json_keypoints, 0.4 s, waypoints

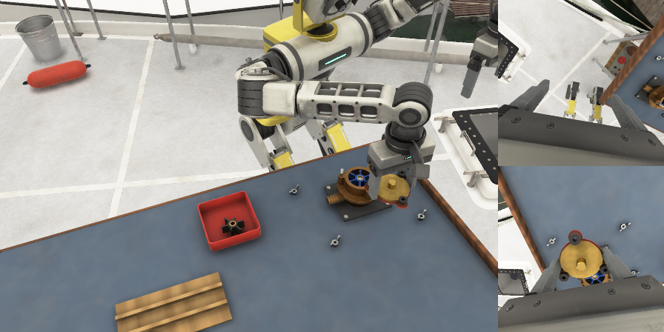R 518 -207 970, 1 0 -100, -28 -96 0, 75. L 459 132 1041, 0 0 -100, 0 -100 0, 110. Base. Camera 857 -721 1642, -61 34 -72, 55 83 -8
{"right": {"points": [517.5, -207.1, 1090.0, 531.5, -161.9, 969.9, 505.1, -253.0, 970.0]}, "left": {"points": [459.1, 131.7, 1160.9, 459.1, 66.7, 1040.9, 459.0, 196.7, 1040.8]}, "base": [0.0, 0.0, 0.000]}

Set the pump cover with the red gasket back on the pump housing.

{"right": {"points": [444.8, -201.3, 1091.5, 457.3, -158.7, 971.6, 432.7, -243.7, 971.5]}, "left": {"points": [458.9, 131.5, 1161.1, 459.0, 66.5, 1041.1, 458.9, 196.5, 1041.1]}, "base": [-0.1, 0.0, 0.000]}
